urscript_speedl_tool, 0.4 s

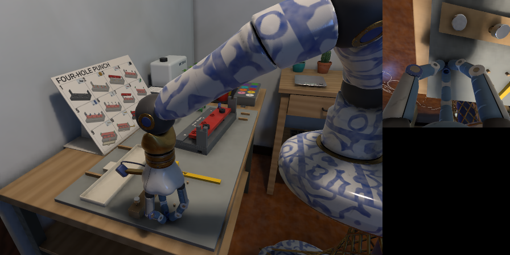R -68 424 398, 0 100 0, 65 0 76, 9, tips 0 -12 147, 11 7 147, -11 7 146. Base. Camera 453, -1 45 89, 100 3 0

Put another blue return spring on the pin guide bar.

speedl(in_tool([0.012, 0.024, -0.072, 0.00, 0.00, 0.02]), a=5)
rq_move(255)
set_thumb([0.000, 0.000, 0.000])
set_index([0.000, 0.000, 0.000])
set_middle([-0.002, 0.000, -0.001])
set_base([0.000, 0.000, 0.000])
